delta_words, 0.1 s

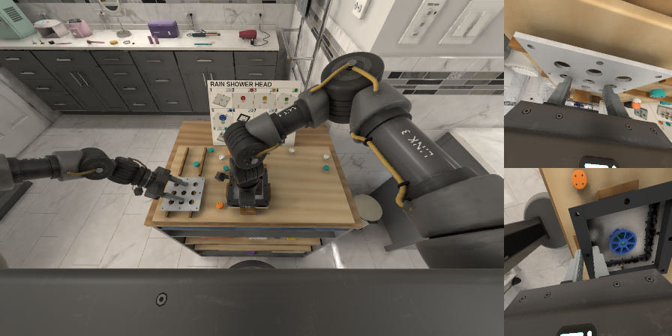R -14 558 253, 0 100 0, 1 0 100, 19. L -278 605 316, 71 70 -1, 1 0 100, 58. Base. Head 0 54. Camera 647, 0 81 58, 100 0 0

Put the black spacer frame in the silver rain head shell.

R right 1 down 4 tipaway 0 close 19 L right 0 tipaway 0 close 10 B500500500
